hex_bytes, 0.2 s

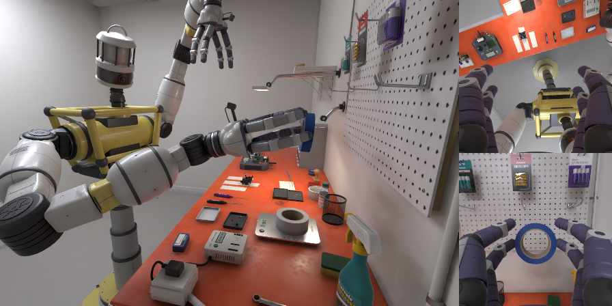R 202 74 667, 93 -29 -23, -24 0 -97, 94, tips 29 -60 235, 29 60 235, -29 65 235, -29 -65 235. L -79 -166 1204, 0 100 0, -51 0 -86, 202, tips 29 117 235, 29 -117 234, -29 -117 234, -29 117 234. Camera 1333, 0 24 97, 100 0 0

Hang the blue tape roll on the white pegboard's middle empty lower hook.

8DD7BD8798058498018848008008008008008008007E57F98008197F9800800800800800800000800800800800800800800800800800800800
